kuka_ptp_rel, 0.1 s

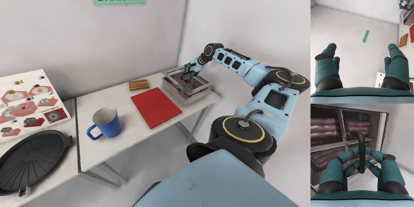R joints 75 99 -73 80 97 -58 -9, 461 -657 162, 55 -10 -83, 81 -15 56, 7, tips 18 -12 131, 19 11 131, -19 12 130, -19 -12 131. L joints 24 34 25 128 112 -65 -8, 411 202 456, 42 -88 22, -9 -28 -95, 112, tips 19 66 131, 19 -66 131, -19 -66 131, -19 66 131. Torso joints 683. Base. Camera 114 -55 535, 52 -45 -72, -65 -76 0

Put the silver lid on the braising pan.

R: PTP_REL {A1 -0.02, A2 -0.08, A3 0.02, A4 0.05, A5 -0.10, A6 0.02, A7 0.15}
R: GRIP(0.0)
